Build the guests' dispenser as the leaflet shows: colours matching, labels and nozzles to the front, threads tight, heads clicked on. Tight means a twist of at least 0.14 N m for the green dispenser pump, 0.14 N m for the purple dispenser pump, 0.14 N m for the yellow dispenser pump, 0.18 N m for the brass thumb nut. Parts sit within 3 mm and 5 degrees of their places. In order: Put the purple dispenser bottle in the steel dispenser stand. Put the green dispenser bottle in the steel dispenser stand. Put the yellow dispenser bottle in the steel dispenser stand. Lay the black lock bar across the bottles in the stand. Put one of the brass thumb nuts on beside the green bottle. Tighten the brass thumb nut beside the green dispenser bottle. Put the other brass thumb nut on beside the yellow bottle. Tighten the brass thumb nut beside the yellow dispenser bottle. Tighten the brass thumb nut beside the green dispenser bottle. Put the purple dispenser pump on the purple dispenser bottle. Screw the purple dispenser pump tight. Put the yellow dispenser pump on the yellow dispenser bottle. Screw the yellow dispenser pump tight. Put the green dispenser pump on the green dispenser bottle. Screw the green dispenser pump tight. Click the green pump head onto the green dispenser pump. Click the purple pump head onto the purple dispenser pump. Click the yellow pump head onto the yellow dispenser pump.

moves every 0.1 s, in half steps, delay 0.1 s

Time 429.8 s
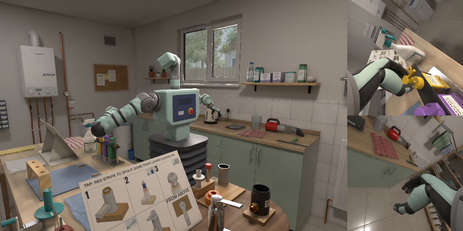C510 R594585705500600500600500499040t512513604i518566605m503566605e499548710 L367598614484597484579503439017t513475603i518446605m503444604e394568533

L502514498
L502514498
L502510496
L502504496
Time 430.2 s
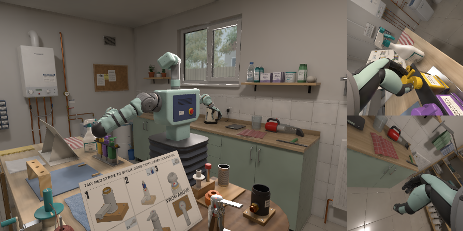C510 R595585705500600500600500499040t512513604i518566605m503566605e499548710 L367599614484597484579503439016t513475603i518446605m503444604e395568533

L502496496
L502490496t502485496
L502486496
L502486498
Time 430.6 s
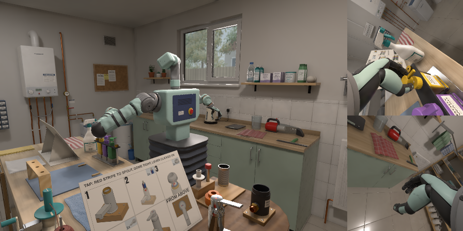C510 R594585705500600500600500499040t512513604i518566605m503566605e499549710 L367599614484597483579502439017t513475603i518446605m503444604e395568533

L504488498
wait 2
Lt501488496i499509497m500506497
Lt500496499i500503499m500502499
Lt500501500i500499500m500499500
Lt500501500i500499500m500499500
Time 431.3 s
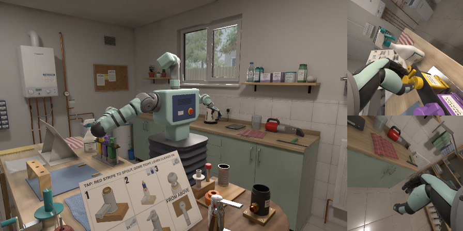C510 R594584705500600500600500499040t512513604i518566605m503566605e500548710 L367598614485597483579502439018t514475604i519445605m503443605e394568533

Lt500502500i500499500m500498500
Lt500502500i500499500m500498500
Lt500506500i500495500m500494500
Lt500511500i499489499m500490500
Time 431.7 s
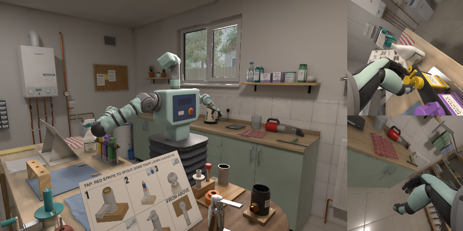C510 R594585705500600500600500499040t512513604i518566605m503566605e499548710 L367597614484597483579502439023t513477604i519442605m503441605e394567533

Lt499510500i499490500m500493500
Li499494500
hold
hold
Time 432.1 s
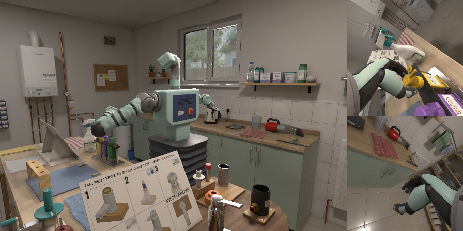C510 R594585705500600500600500499040t512513604i518566605m503566605e499548710 L367597614484597483579502439042t513488604i518432605m503433605e394567533

hold
hold
L502494498
L502480498
L502462498
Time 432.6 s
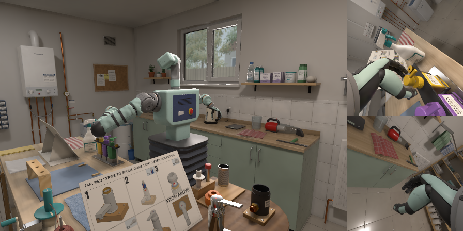C510 R594585705500600500600500499040t512513604i518566605m503566605e499548710 L367596614484597483579502439043t513489604i518432605m503433605e394567533

L501442490502500498500
L500424478506500495500
L500420454509500491500
L500422434513500487500e517440424
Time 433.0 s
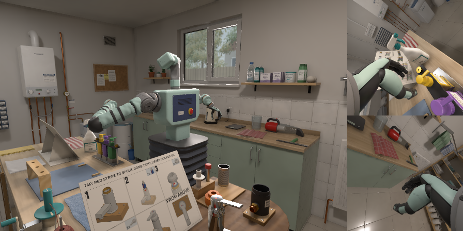C510 R594585705500600500600500499040t512513604i518566605m503566605e499548710 L367583611487598487579502439043t513489604i518432605m503433605e392560531

L501432424515500485500e534450414
L501444424515500485500e543470423
L500466438511500487500
L500488458507500491500
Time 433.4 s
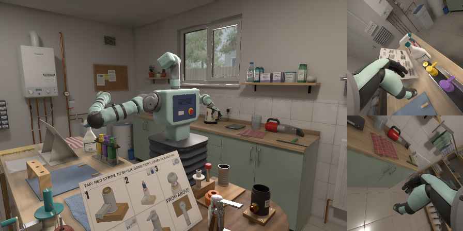C510 R594584704500600500600500499040t512513604i518566605m503566605e499548710 L367570595497600498579501439043t513489604i518432605m503433605e398550514

L500498480
hold
hold
L502498500
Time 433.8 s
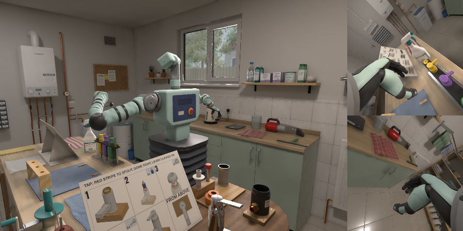C510 R594585705500600500600500499040t512513604i518566605m503566605e499549710 L367570591500600500579500439043t513489604i518432605m503433605e403552509

hold
hold
hold
hold
hold
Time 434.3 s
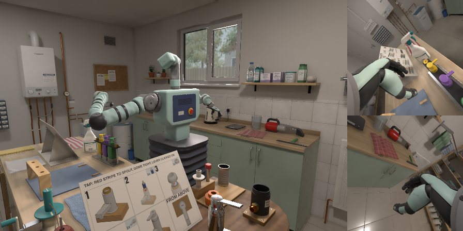C510 R594585705500600500600500499040t512513604i518566605m503566605e499549710 L367570591500600500579500439043t513489604i518432605m503433605e403551509

hold
hold
hold
hold
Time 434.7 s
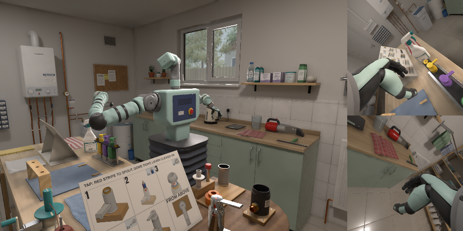C510 R594585705500600500600500499040t512513604i518566605m503566605e499549710 L367570591500600500579500439043t513489604i518432605m503433605e403551509

hold
hold
hold
hold
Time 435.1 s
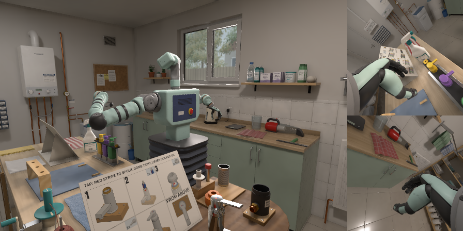C510 R594585705500600500600500499040t512513604i518566605m503566605e499549710 L367570591500600500579500439043t513489604i518432605m503433605e403551509

done
